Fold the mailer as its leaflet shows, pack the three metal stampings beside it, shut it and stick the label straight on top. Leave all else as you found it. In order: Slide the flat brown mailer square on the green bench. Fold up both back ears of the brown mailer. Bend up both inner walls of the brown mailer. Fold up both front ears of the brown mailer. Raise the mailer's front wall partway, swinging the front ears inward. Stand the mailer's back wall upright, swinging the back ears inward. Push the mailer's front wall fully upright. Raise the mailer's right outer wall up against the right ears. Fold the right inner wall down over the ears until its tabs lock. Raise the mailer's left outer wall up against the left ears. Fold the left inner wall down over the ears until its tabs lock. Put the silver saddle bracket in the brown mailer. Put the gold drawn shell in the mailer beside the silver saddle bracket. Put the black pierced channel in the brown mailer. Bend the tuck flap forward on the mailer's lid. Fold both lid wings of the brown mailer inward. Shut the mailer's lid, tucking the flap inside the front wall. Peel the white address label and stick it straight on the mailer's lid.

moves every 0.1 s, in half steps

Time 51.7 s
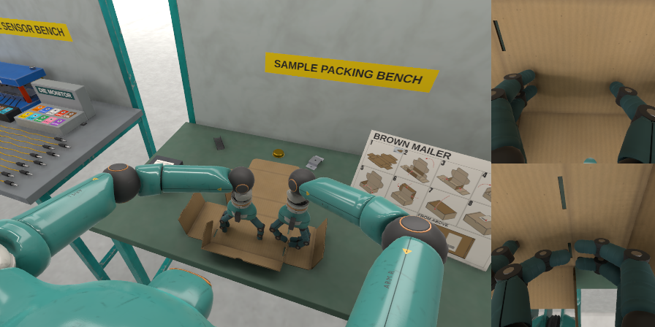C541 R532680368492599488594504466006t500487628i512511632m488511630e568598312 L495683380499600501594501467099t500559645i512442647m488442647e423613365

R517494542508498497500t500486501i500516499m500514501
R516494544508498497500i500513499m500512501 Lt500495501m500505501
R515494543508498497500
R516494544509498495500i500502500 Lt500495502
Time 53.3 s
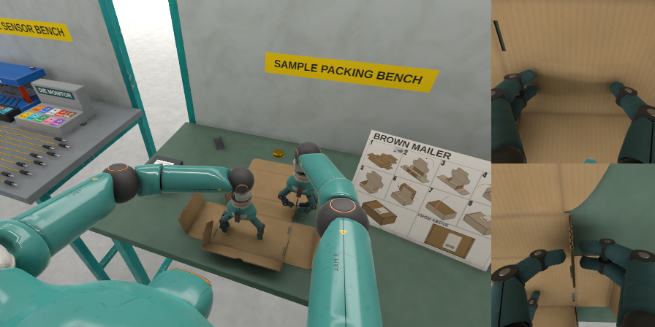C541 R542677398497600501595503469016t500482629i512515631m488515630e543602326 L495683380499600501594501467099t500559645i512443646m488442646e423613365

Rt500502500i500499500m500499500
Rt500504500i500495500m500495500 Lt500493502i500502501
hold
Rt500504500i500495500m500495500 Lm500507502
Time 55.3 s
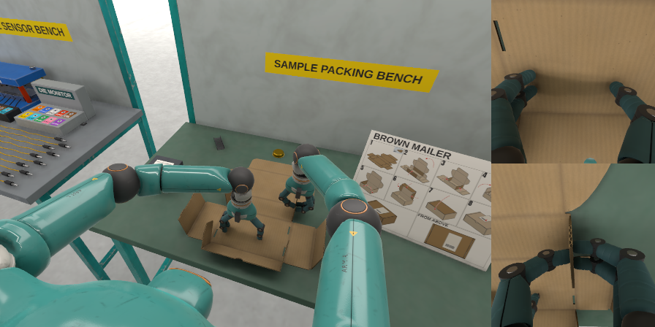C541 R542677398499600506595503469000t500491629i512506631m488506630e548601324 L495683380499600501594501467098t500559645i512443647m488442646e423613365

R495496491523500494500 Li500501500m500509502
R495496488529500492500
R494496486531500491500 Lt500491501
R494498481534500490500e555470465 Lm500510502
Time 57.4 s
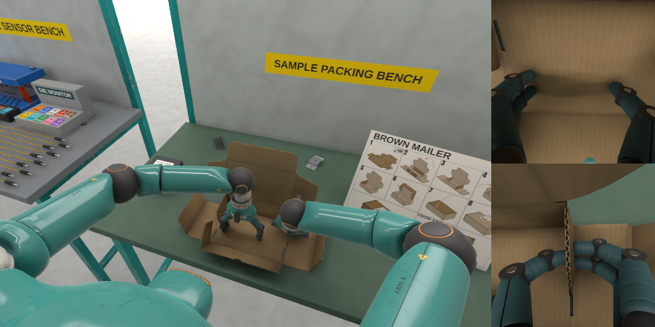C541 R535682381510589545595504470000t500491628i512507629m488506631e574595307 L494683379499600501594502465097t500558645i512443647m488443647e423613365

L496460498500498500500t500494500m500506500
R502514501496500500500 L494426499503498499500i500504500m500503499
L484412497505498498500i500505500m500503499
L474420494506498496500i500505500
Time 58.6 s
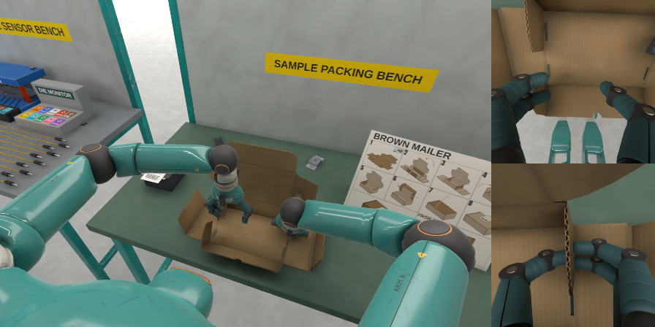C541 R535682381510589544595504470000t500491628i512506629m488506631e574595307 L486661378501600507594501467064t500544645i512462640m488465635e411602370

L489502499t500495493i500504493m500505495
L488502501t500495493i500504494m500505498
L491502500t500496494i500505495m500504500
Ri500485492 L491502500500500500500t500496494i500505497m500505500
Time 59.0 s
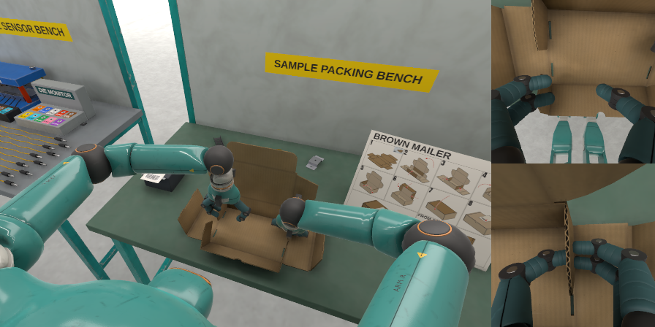C541 R535682381510589544595504470000t500491628i512506629m488506631e574595307 L484661378502600508594501467051t500537636i512467632m488471631e408602370

L488502501t500496494i500504498m500505499
L488502501t500496495i500504499m500505499
L491502500500500500500t500496497i500505500m500505500
L491502500t500496499i500505500m500505500
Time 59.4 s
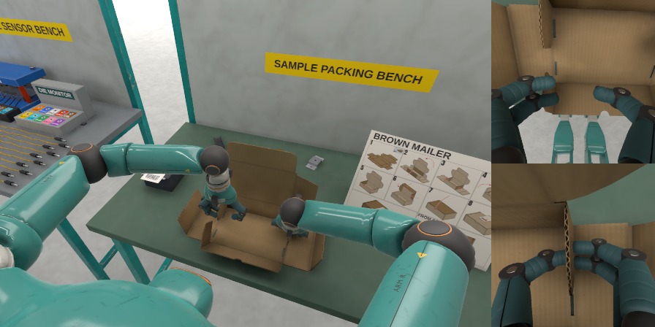C541 R535682381510589544595504470000t500491628i512506629m488506631e574595307 L481661377502600508594501467041t500533629i512472631m488476630e406601370

L490502502503498499500i500505500m500505500
L488500501t500493500i500505500m500505500
L488502501i500505500m500505500
L488502501t500495500i500505500m500505500
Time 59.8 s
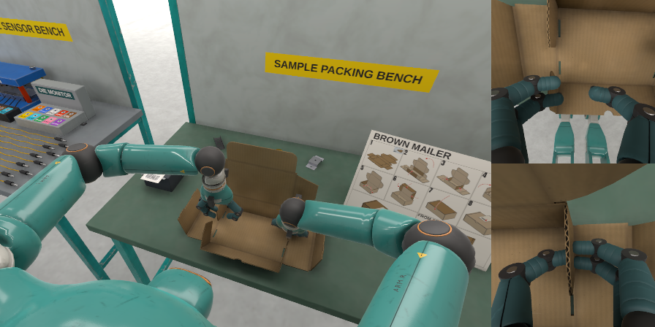C541 R535682381510589544595504470000t500491628i512506629m488506631e574595307 L479660378503600509595500468029t500526629i512478631m488482630e403601370

L491502500t500496500i500505500m500505500
L491500500500500500500t500496500i500505500m500505500
L488500501t500496500i500505500m500505500
L488500501501500498500t500495500i500505500m500505500
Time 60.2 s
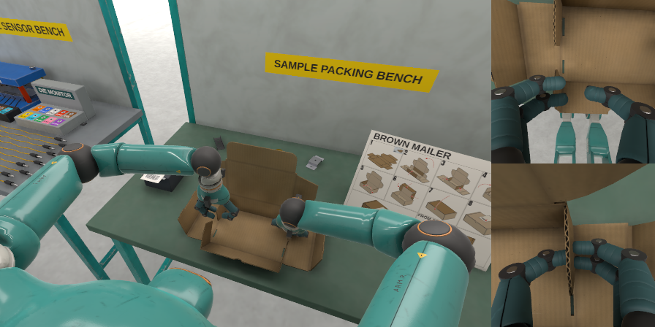C541 R535682381510589544595504470000t500491628i512506629m488506631e574595307 L476660377503599510595500468019t500522630i512484631m488487630e401601370

L491500500t500495500i500505500m500505500
L490500502t500495500i500505500m500505500
L490502502502500501500t500495500i500505500m500505500
L489502499t500495500i500505500m500504500
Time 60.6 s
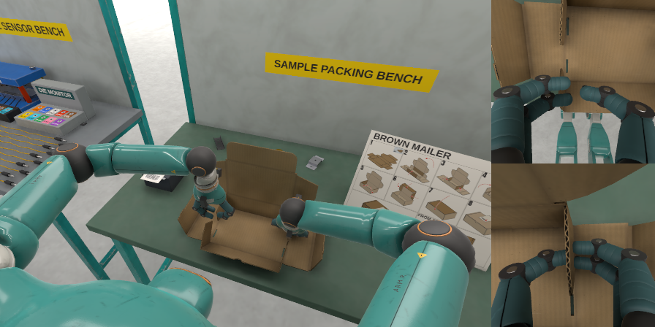C541 R535682381510589544595504470000t500491628i512506629m488506631e574595307 L474660377504599511595500468008t500516630i512489631m488493630e398601370

L489500499t500495500i500505500m500503500
L490500502t500495500i500505500
L490500502501500498500t500495500
L491502500t500495500
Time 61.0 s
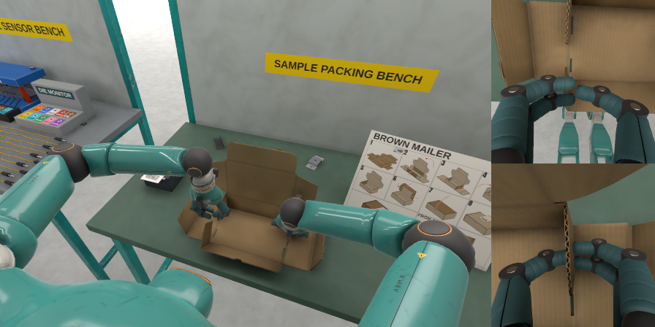C541 R535682381510589544595504470000t500491628i512506629m488506631e574595307 L472660377504599511595500468000t500510630i512495631m488496630e395601370

L493502501t500495500
Lt500494496i500505497m500505497
Lt500489491i500511494m500510494
Lt500485487i500514491m500513491
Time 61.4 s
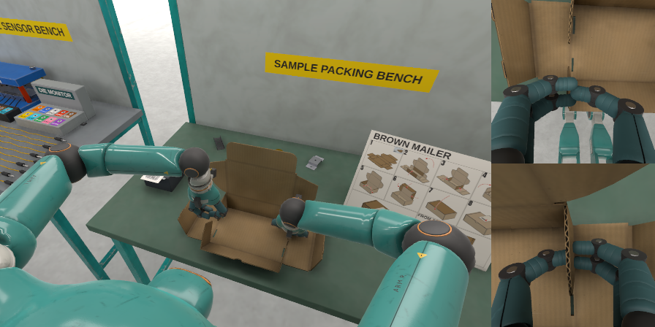C541 R535682381510589544595504470000t500491628i512506629m488506631e574595307 L471660377504599512595500468000t500505628i512498629m488498629e394601370

Lt500490492i500509494m500509494
Lt500496498i500503498m500503499
L502500501t500500501i500499500m500500501
L501500503t500502501i500497501m500498501
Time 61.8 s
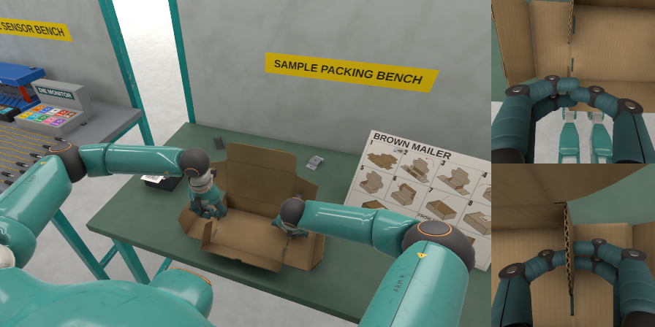C541 R535682381510589544595504470000t500491628i512506629m488506631e574595307 L471660377504599512595500468000t500505628i512498629m488498629e394601370

L501500503t500503501i500497501m500497501
hold
Lt500501500i500499500
hold
L498512490t500497499i500503499m500502499
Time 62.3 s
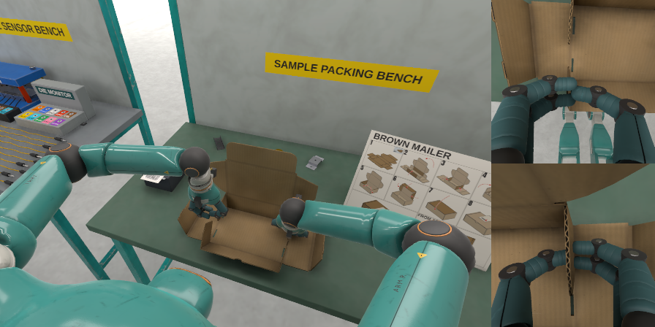C541 R535682381510589544595504470000t500491628i512506629m488506631e574595307 L471660377504599512595500468000t500507628i512496630m488496630e394600370

L494532472500498500500t500491494i500508495m500508495
Rt500515490i500485491 L493540470t500489492i500510494m500510494
L497534483500498500500t500494496i500506497m500506497
L504524506t500499499i500501499m500501499
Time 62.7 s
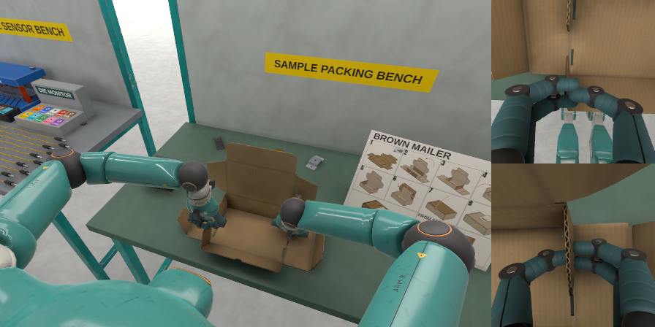C541 R535682381510589544595504470000t500491628i512506629m488506631e574595307 L470666373504599512595500469000t500504626i512499629m488500627e394604369

L508514524t500503502i500498502m500497502
L509514531t500503502i500498501
L510516534i500498501
L510520534m500497503
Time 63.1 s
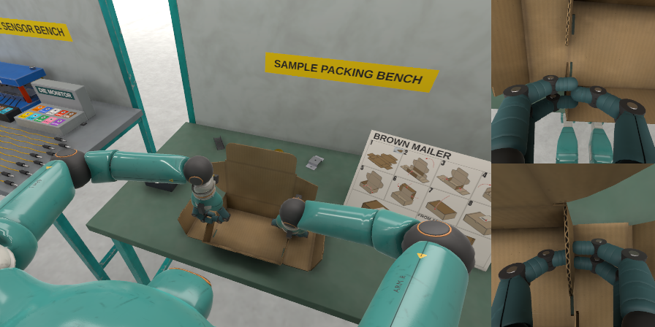C541 R535682381510589544595504470000t500491628i512506629m488506631e574595307 L472667379504599512595500469000t500506627i512497630m488499627e396604369

L508522533
L509524531m500496503
L508526529i500501500
L508526529m500497503
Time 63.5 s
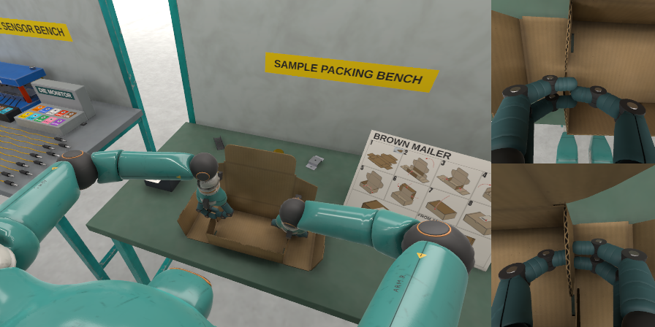C541 R535682381510589544595504470000t500491628i512506629m488506631e574595307 L474670386504599512595500469000t500507628i512497630m488498627e399605369

L508526529t500501501
L508528524
L505532518
L502530510
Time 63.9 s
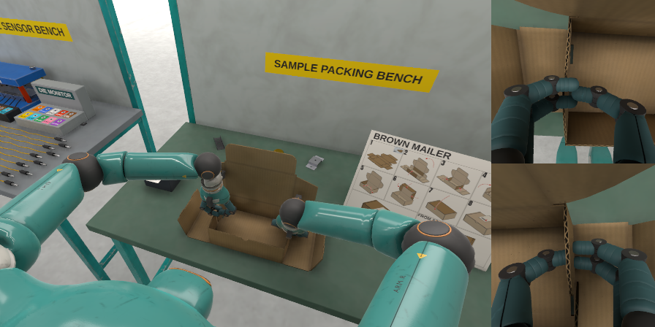C541 R535682381510589544595504470000t500491628i512506629m488506631e574595307 L476673390504599512595500469000t500507628i512499628m488498626e401607369

hold
L498528504m500498504
hold
hold
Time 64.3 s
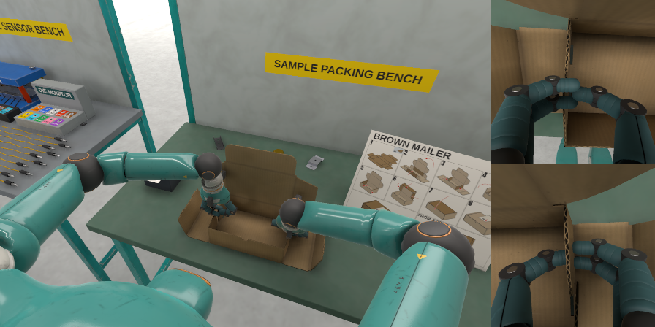C541 R535682381510589544595504470000t500491628i512506629m488506631e574595307 L476673390504599512595500469000t500508628i512499627m488499626e402607369

R502506501t500511493i500488493m500489492
R500500500496500500500t500504498i500496498m500496498
R498488495492498503500t500499500i500501500m500501500e502480501
R498470486487498509500t500498500i500502500m500502500
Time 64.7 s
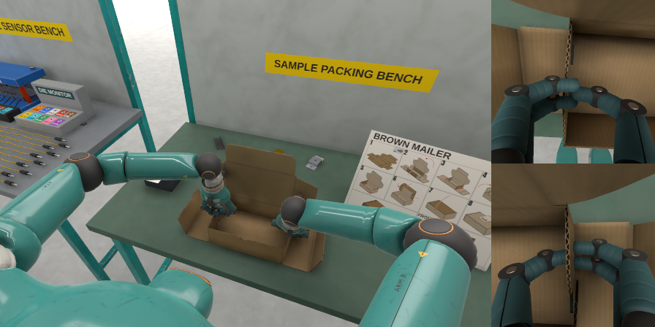C541 R535680379509591541596504471000t500490629i512507629m488507632e574594308 L476673390504599512595500469000t500508628i512499627m488499626e402607369

R497450474480500513500t500497500i500503500m500503500 Lm500498504
R496440462476500517500t500496500i500504500m500504500
R504440460472498520500t500487500i500512501m500515499
R515446461474498521500t500481501i500519501m500521499 Lm500498504
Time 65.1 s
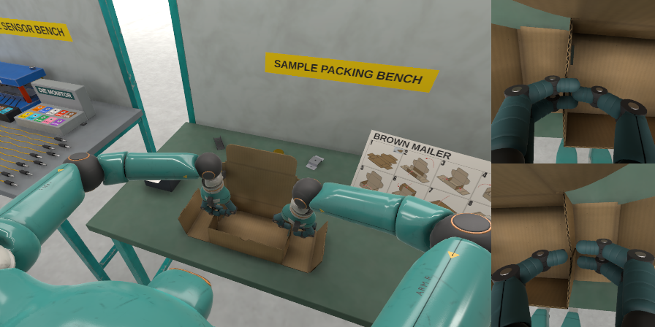C541 R534669372498596527595510470010t500485629i512512630m488512632e578585303 L476673390504599512595500469000t500508628i512499627m488499626e402607369

R536460464480498519500t500482500i500520501m500519499
R559474467484498519500m500513499
R579490470488498519500t500495500
R591498474494498517500
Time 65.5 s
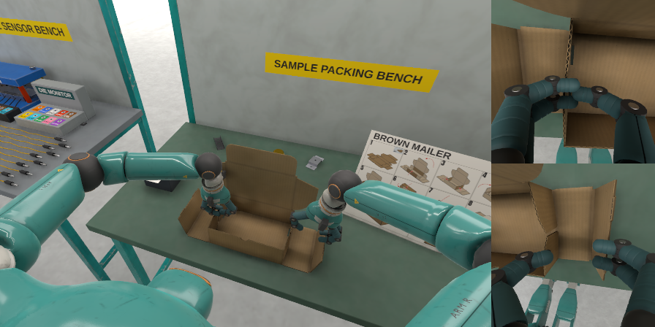C541 R548663363482597515593522470047t500467629i512531631m488532630e586582292 L476673390504599512595500469000t500508628i512499627m488499626e402607369

R597506474494498517500m500501500
R597512474494500517500
R588524474496500518500e519514462 Lt500499501m500499504
R575536479497498514500
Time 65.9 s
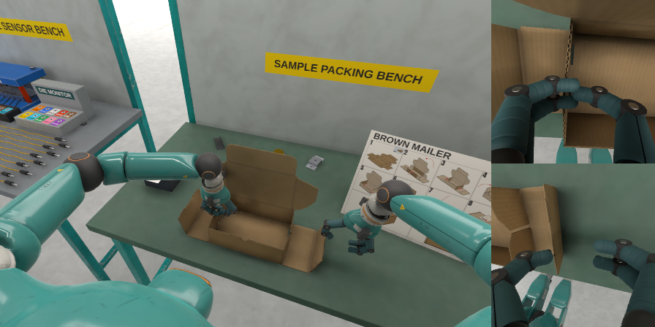C541 R567666356470595512590532470048t500467630i512532631m488532630e592585281 L476673390504599512595500469000t500508628i512499627m488499626e402607369

R546560489498498508500
R517574497498500504500
R501556503
hold
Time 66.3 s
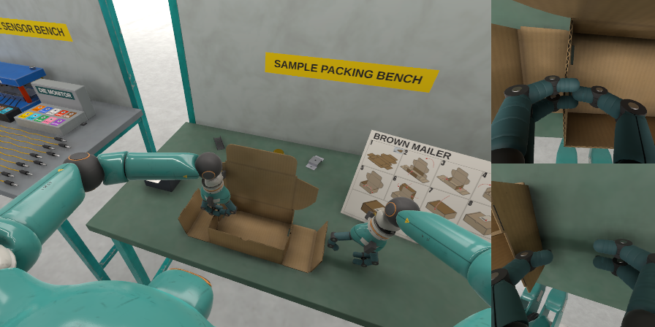C541 R571677355467594511589535470048t500467630i512532631m488532630e592592281 L476673390504599512595500469000t500508628i512499627m488499626e402607369

hold
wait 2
R501502503
R502502505
hold
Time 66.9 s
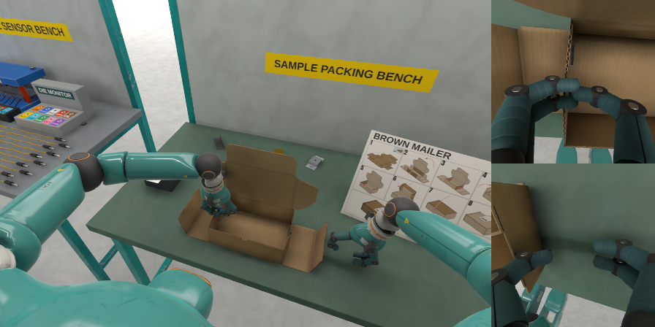C541 R571677355468594512589534470048t500467630i512532631m488532630e592592281 L476673390504599512595500469000t500508628i512499627m488499626e402607369

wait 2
L496532500t500498500
L496536500
L496538500
Lm500498504
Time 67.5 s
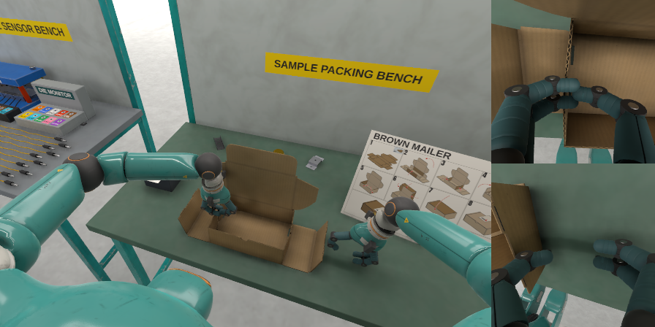C541 R571677355468594512589534470048t500467630i512532631m488532630e592592282 L476673390504599513595500469000t500508628i512499627m488499626e402607369

hold
Lm500498504
R496502504
R472502511
R447504521
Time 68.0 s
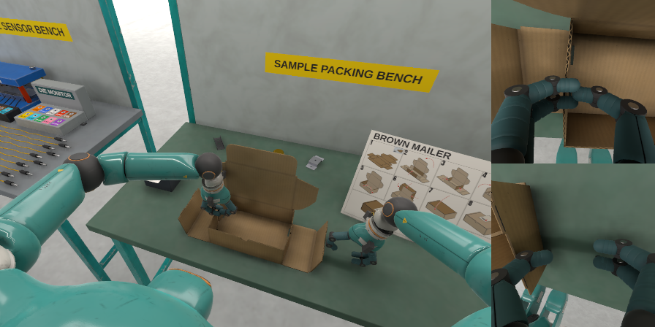C541 R570678356468594512589534469048t500467630i512532631m488532630e591592282 L476674390504599513595500469000t500508628i512499627m488499626e402607369

R435506524 Lt500498501
R435508524498502499500
R438510521
R444514519
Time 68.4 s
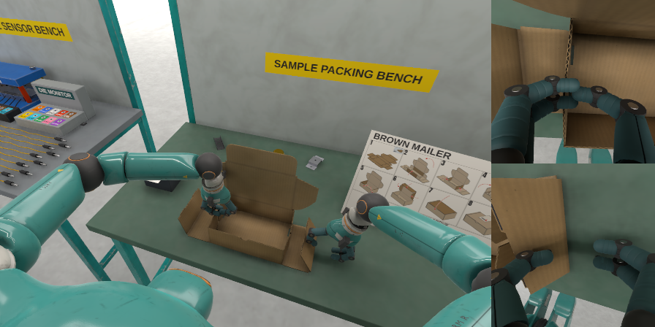C541 R555679360468594511589534469047t500467630i512532631m488532630e588594288 L477674390504599513595500469000t500507628i512499627m488499626e402607369

R454524517
R465530516t500499500
R476528513
R479520510
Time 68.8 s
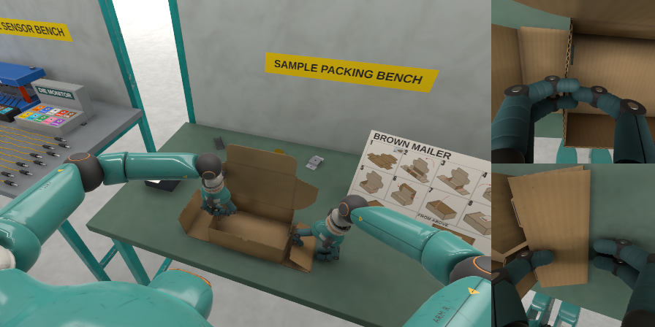C541 R547683363468594511589534469047t500468629i512532631m488532630e585597293 L477674390504599513595500469000t500507628i512499627m488499626e402607369

R479510510
R479506510
R483506507
Rt500498501i500499501m500499501
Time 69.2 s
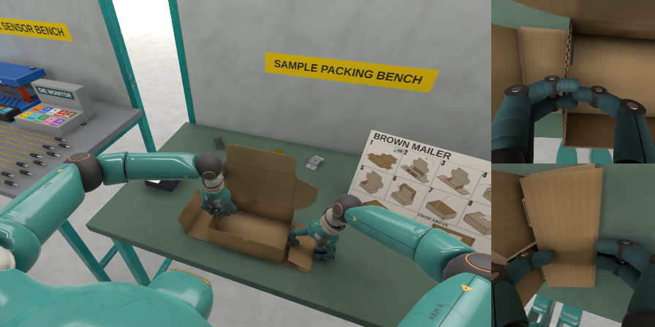C541 R544684364469594512589533468049t500468629i512534630m488534630e584597295 L477673390504599513595500469000t500507628i512499627m488499626e402607369

Rm500498501
Rm500497501
Rt500497501i500497501
R488500505503500508500m500496501
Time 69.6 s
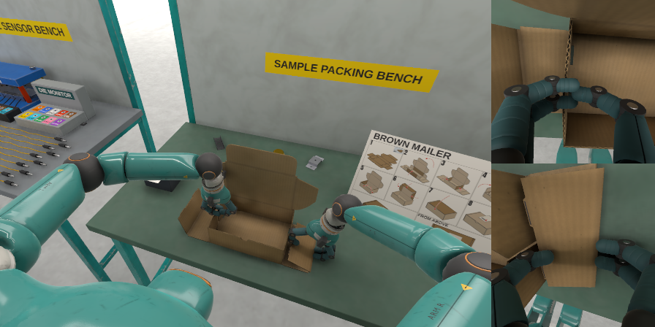C541 R544684364469594512589533468049t500468629i512534631m488534631e584597295 L477673390504599513595500469000t500507628i512499627m488499626e402607369

R491486505506500519500i500496501e511502483
R494474504508500529500t500497501m500495500
R495464506510500534500i500494499m500493499
R492464507512498535500t500498501i500493499
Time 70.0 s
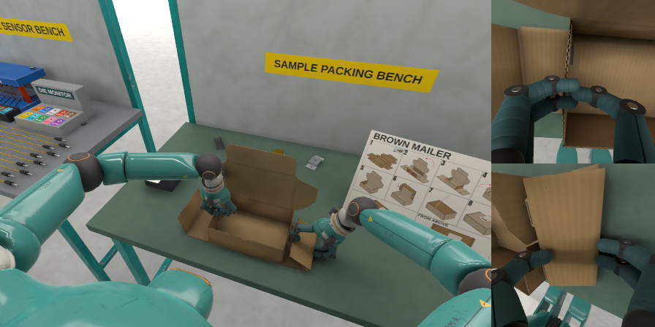C541 R544678364452586517581551471053t500465630i512536632m488536632e587598289 L476673390504599513595500469000t500507628i512499627m488499626e402607369

R488460507511498532500t500499501i500492498m500492498
R481460511509500527500i500492498m500491498
R477464511506500523500t500502501i500496500m500496500
R474466512507500521500t500505500i500497501m500497501
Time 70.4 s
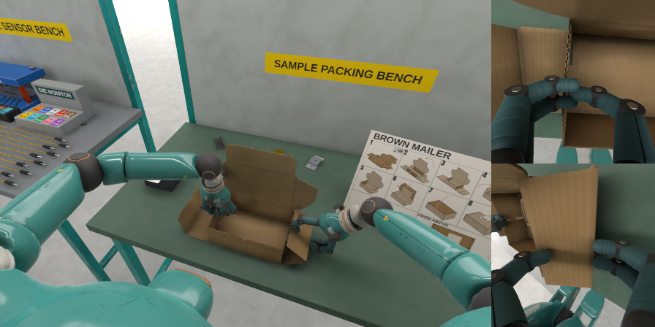C541 R541669365438575523570566475048t500465631i512531630m488531630e590601284 L476673391504599513595500469000t500507628i512499627m488499626e402607369

R471470513506500519500i500499501m500499501
R466474515505500516500i500500501m500500501
R463478515504498515500t500499499i500502500m500502500
R463484515504498515500i500503500m500503500
